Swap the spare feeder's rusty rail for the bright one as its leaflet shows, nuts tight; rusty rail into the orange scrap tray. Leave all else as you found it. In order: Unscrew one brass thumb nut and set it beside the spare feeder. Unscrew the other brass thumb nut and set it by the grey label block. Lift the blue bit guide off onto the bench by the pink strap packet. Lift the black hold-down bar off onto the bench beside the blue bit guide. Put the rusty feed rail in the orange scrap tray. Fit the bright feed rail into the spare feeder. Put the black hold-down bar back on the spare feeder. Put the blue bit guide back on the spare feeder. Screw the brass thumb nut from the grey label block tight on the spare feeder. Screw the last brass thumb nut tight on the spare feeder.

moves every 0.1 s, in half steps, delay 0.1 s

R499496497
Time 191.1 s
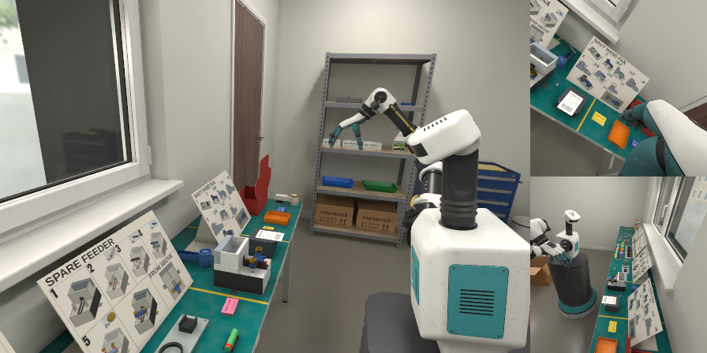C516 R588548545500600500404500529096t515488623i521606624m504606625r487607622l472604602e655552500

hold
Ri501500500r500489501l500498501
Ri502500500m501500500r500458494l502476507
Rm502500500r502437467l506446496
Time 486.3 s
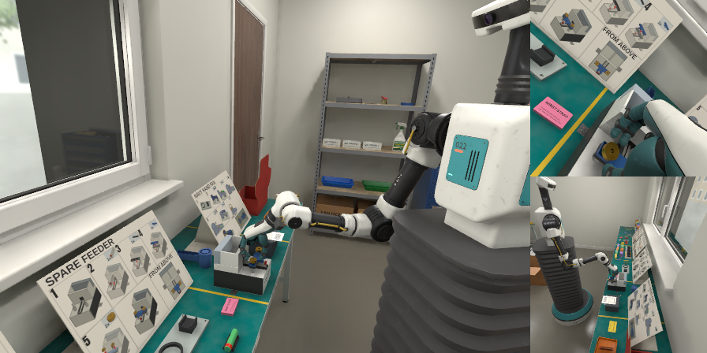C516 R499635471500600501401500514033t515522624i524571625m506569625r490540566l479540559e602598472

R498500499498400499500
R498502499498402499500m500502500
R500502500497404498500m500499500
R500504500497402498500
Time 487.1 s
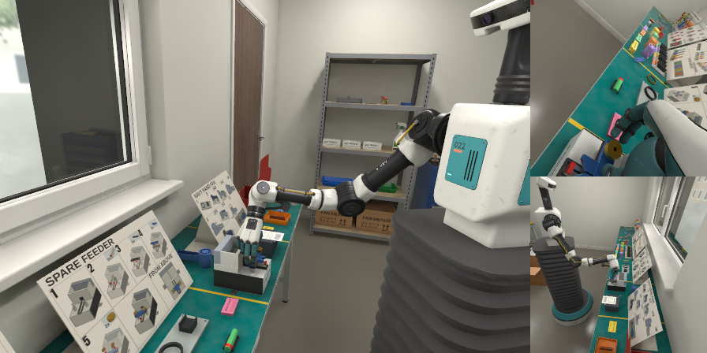C516 R498637472499600501485501401034t515522624i524571625m506571625r490540566l479540559e577582483

R503496495499434497500
R505496496501444498500
R504494498501448498500
R504494498501458498500
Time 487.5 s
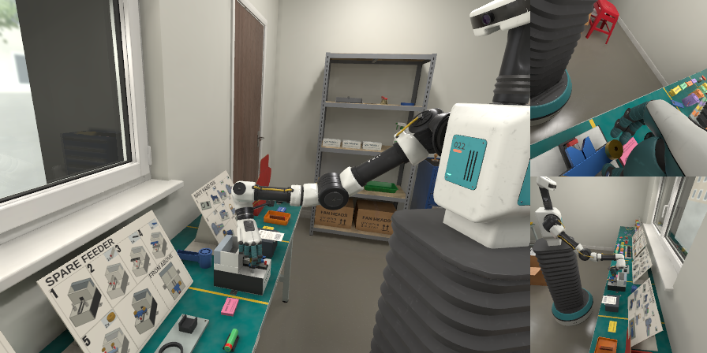C516 R498638471499600500536500407034t515523624i524571625m506571625r490540566l479540559e560572473

R505492496501476498500
R507494497
hold
hold
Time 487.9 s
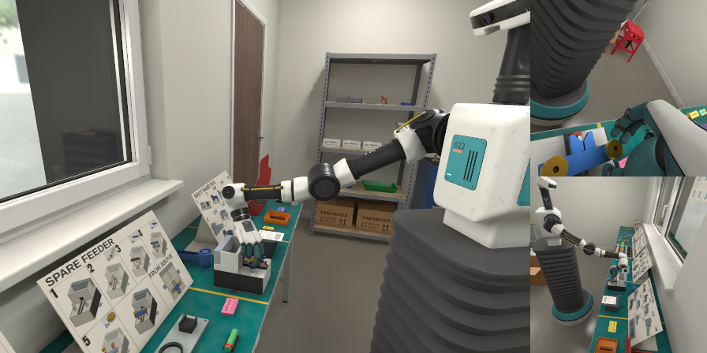C516 R497637471500600500554500416034t515523624i524571625m506571625r490540566l479540559e552564467

hold
Rt500502500i500497500m500497500
Rt500511500i500489500m500489500
Ri500489500m500489500
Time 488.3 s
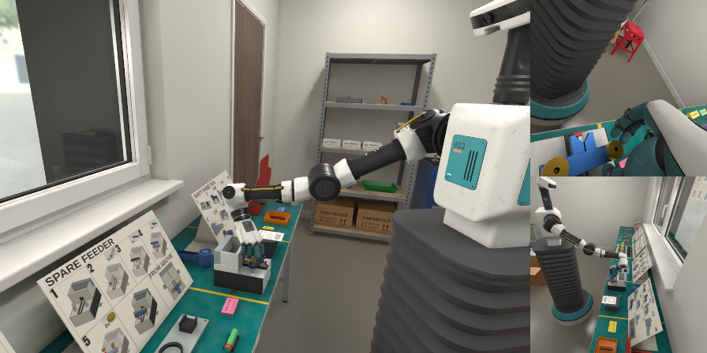C516 R498637471500600500554500416033t515523624i524571625m506570625r490540566l479540559e552564467

Rt500505500i500495500m500496500
Rt501504498i499498498m500499498r500500499
Rt502514495i498494497m500495497r500500497l500500498
R503496499500502500500t502522491i498490496m500491495
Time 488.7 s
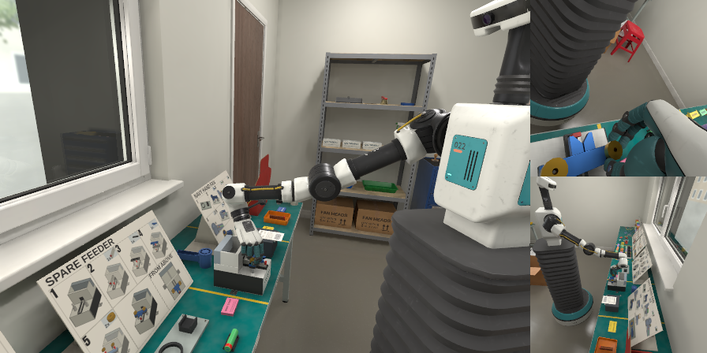C516 R498637471500600500554500416020t515530624i524564626m506564625r490540566l479540559e552564467

R503494499500518500500r500500497l500500497
R504494498500536500500t503521493i498487497m499489496r500500497
R505494499499550502500t502516495i498488497m499492497r500500497l501501498
R505494499501564503500t503514496i498490497m500493498r500500497l501501498
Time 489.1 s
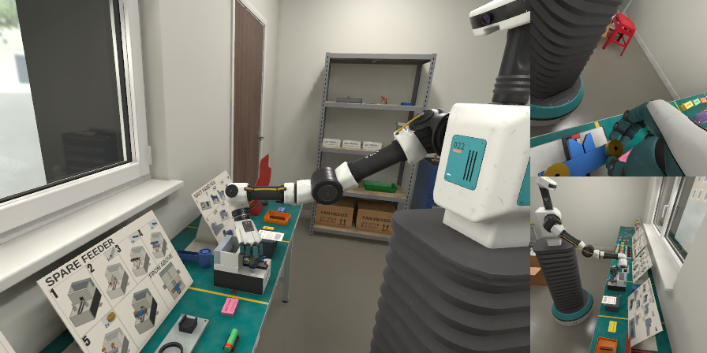C516 R497637471501600500543500410017t514532623i524565625m506563624r490540562l479540556e557569470

R505496499502576501500t503516495i498490497r500500497l500501498
R505496499500588500500t504519493i498489496m500493497l500500498
R505496499499598502500t504522492i498488496m500491496r500501498l500500498
R504496498499600502500t505522492r500501498l500501498
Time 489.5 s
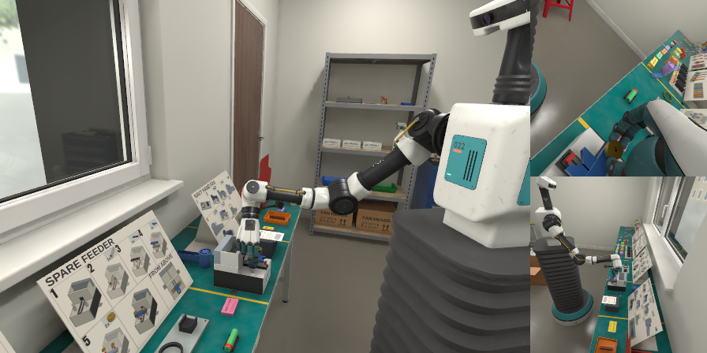C516 R498637471500600501490501401017t514531623i524564625m506562624r490540559l479541553e575582482

R504496498499598502500
R505496496499596502500r500501499
R503496495499596502500
R503496495501598503500
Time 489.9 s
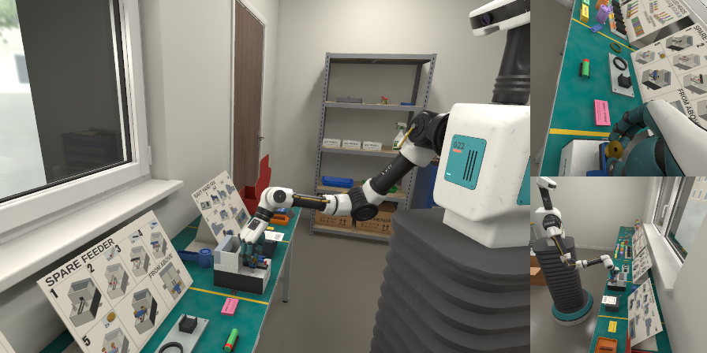C516 R498637472501600500426501432016t513531623i524563625m506562624r490541557l478542551e594589487

R503496495502602501500t507522492r499501499
R501496494502600501500
R500498496502602501500
R498498499501604498500
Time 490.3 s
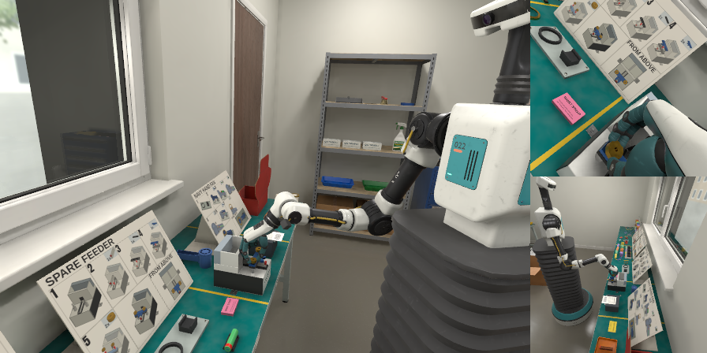C516 R499637471499600499400499498016t513532623i524563625m508564626r490542556l478542551e603597474

R497498498500604496500t506520493m498486494r500501500
R497498498502602497500
R499498497503602499500
R499498497503602499500m500490495
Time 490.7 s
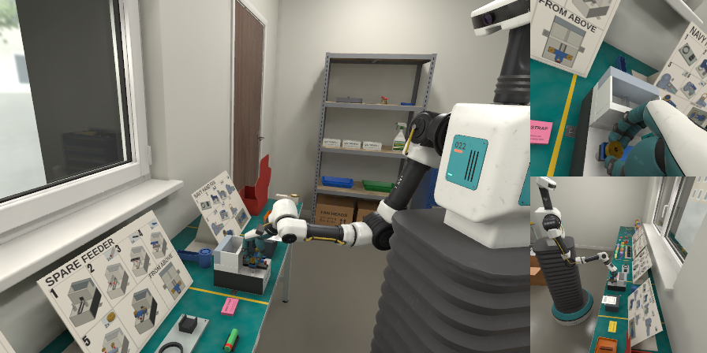C516 R498637471500600499426501567016t516532624i524563625m505563625r490543556l478542551e597599456

R499498497502602497500
R499496497502588497500
R501496498501568498500
R501496498503544499500
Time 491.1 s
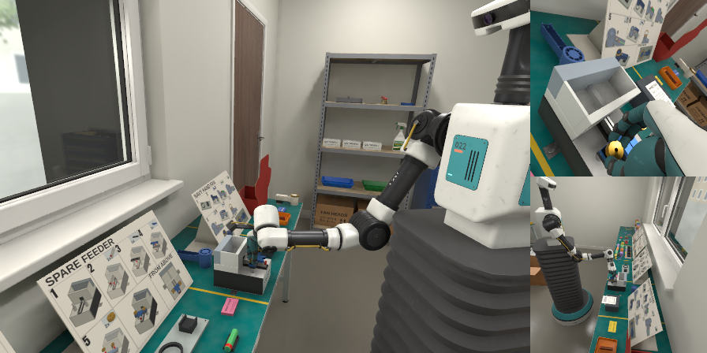C516 R498637471499600499487501599016t515532624i524563625m506563625r490543556l478542551e582593446

R503496499501520498500
hold
R503496499
hold
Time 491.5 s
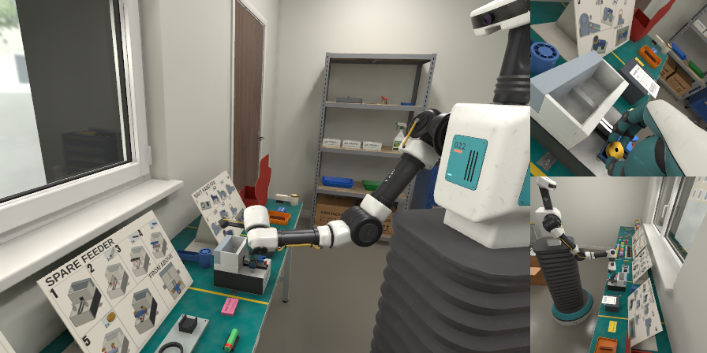C516 R498637471500600500507500600016t514532624i524562625m506564625r490543556l478542551e577590445

R503496499502508501500t507530487i497485495m500484493
R503496499502524501500t507532485i497484494m499483492
R503496499500538500500t507534484i497482493m499481491
R503496499500544500500
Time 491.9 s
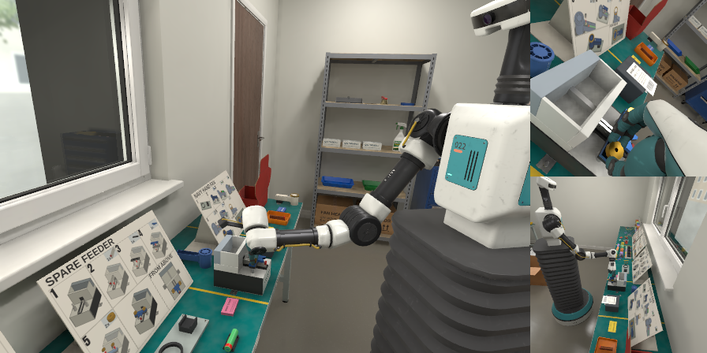C516 R498637471499600500514500599016t514532623i524562625m506563625r490543556l478542551e575589445

R503496499500536500500
R504496498500518500500
R504496498500506500500t511534484i496484494
hold
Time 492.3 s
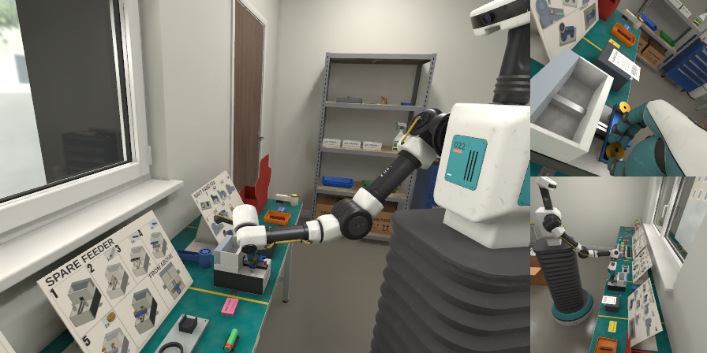C516 R498637471499600500537500593015t512532623i525561625m506563625r490543556l478542551e569584444

hold
Rt505519494i498491497m499490496
Rt499500500i500499500m500500501
R504496498500498500500t499498500i500502500m500502500
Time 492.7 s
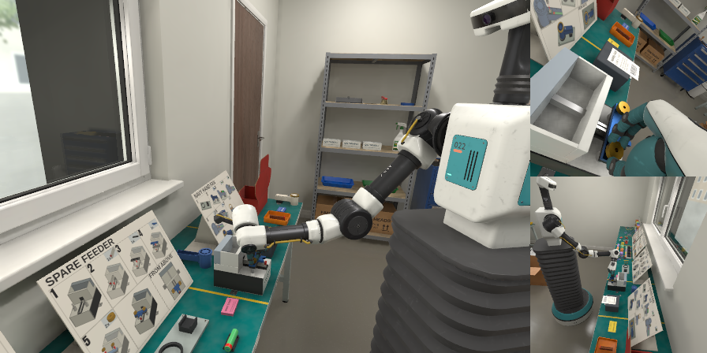C516 R498637471499600500538500593016t513532624i524561625m506563625r490543556l478542551e569584444

R504494498t500496500i500504500m500504500
R502482497t501492500i500508500m500508500r500499502l500499501
R501464498t502492500i499509500m500506500r500500504l500500503
R501442498500494500500t502495500i499505500r500499503l500499504
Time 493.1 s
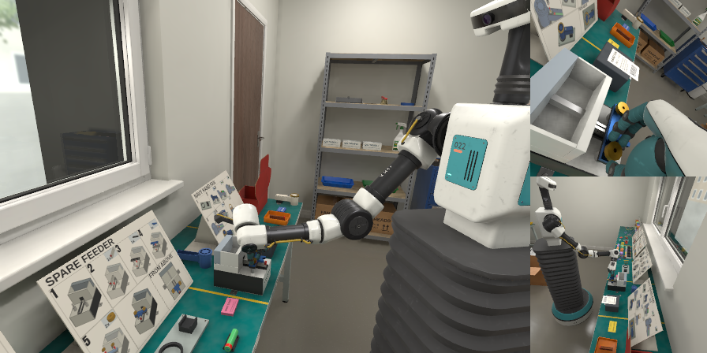C516 R498636471500600500537500593026t512527624i525566625m506568625r490543557l478542551e569585444

R507430500500484500500t502499500r500497504
R526438504500462500500r500498504l501498504
R548454510500444500500r500499504
R562462514501434498500l501499503
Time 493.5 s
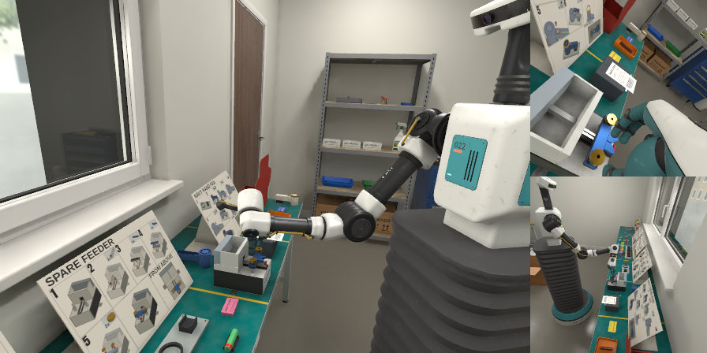C516 R499625471499600500528500596035t514522624i524572625m506572625r490540561l478540555e574588445

R563462515501432498500r500500502
R555468513500440500500r500500502
R545474511500448500500l500500501
R533480508500462500500
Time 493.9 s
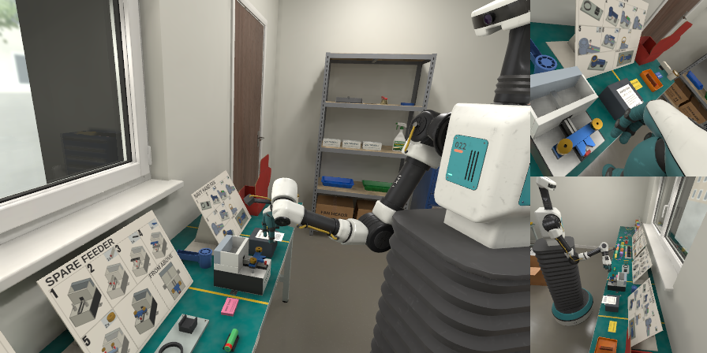C516 R512617475500600500476500597035t515522624i524572625m506572625r490540565l479539559e593598451

R521484504500474500500
R512490500501486498500
hold
hold
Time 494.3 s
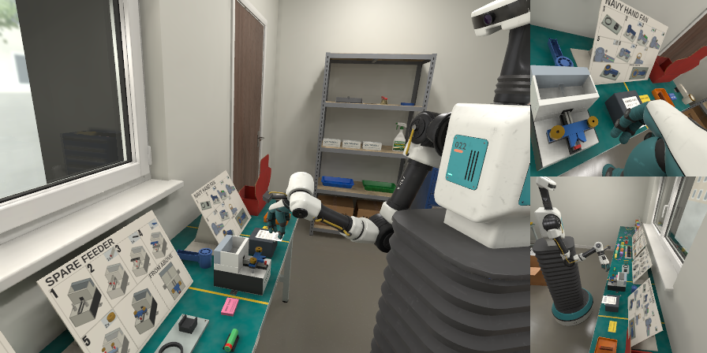C516 R517614476500600500456500590035t515522624i524572625m506572625r490540566l478539560e601600455

hold
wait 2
R498498499
hold
hold
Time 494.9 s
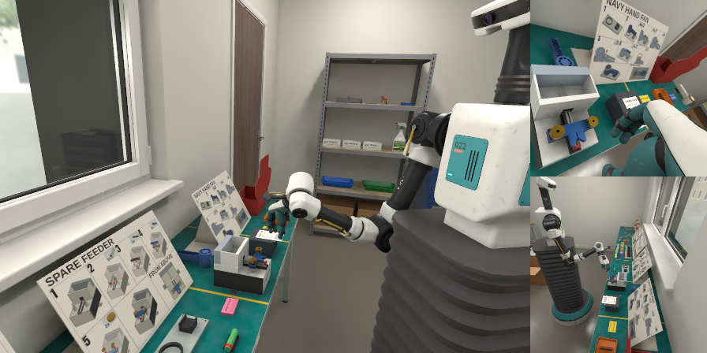C516 R517614476501600500456500590035t515522624i524572625m506572625r490540566l478539560e600600455

hold
hold
hold
hold
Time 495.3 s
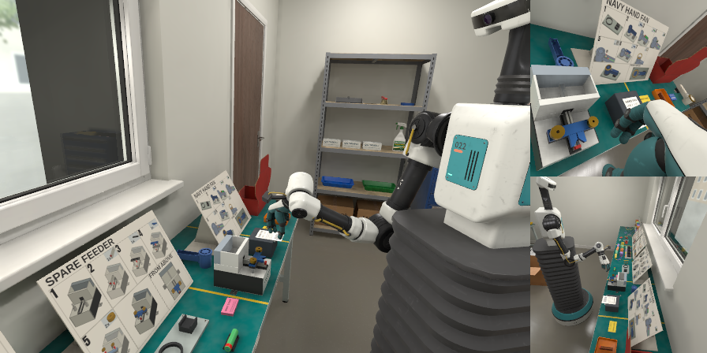C516 R517614476500600500456500590035t515522624i524572625m506572625r490540566l478539560e600600455

hold
hold
hold
hold
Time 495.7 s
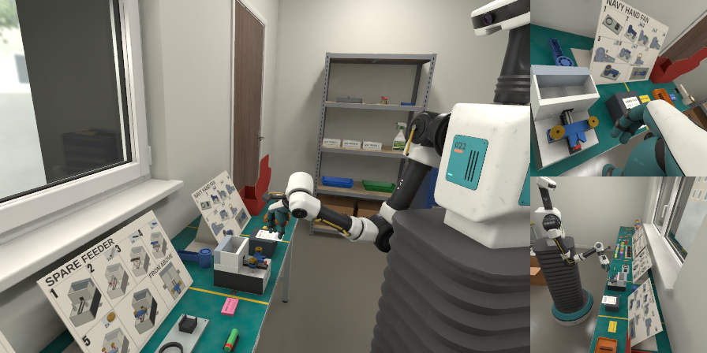C516 R517614476500600500456500590035t515522624i524572625m506572625r490540566l478539560e600600455

done
